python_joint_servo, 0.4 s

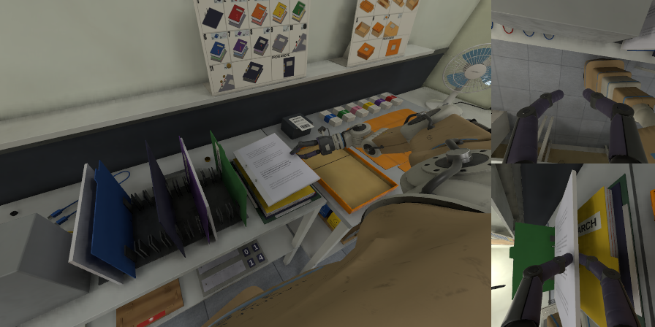R joints 48 75 -105 52 38 61 -104, 398 -522 105, 59 66 -45, -16 -45 -88, 1, tips 0 -7 143, 0 10 146. L joints 162 46 -146 110 -81 41 -137, 318 410 347, 0 0 -100, 0 -100 0, 30, tips 0 24 146, 0 -23 147. Torso joints 540. Base. Head -37 46. Camera 82 -49 604, 56 -41 -72, -60 -80 0
right.servo_j([0.831, 1.306, -1.827, 0.906, 0.660, 1.057, -1.816])
right.gripper.move(0.001)
right.move_thumb(0.000, -0.007, 0.143)
right.move_index(0.000, 0.010, 0.146)
left.servo_j([2.831, 0.810, -2.556, 1.915, -1.421, 0.712, -2.391])
left.gripper.move(0.030)
left.move_thumb(0.000, 0.024, 0.146)
left.move_index(0.000, -0.023, 0.147)
torso.move(0.540)
base.move(0.000, 0.000, 0.000)
head.move(-0.638, 0.801)

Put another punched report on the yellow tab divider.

right.servo_j([0.834, 1.285, -1.859, 0.887, 0.655, 1.033, -1.851])
right.gripper.move(0.000)
right.move_thumb(0.000, 0.011, 0.134)
right.move_index(0.000, -0.020, 0.127)
head.move(-0.636, 0.800)
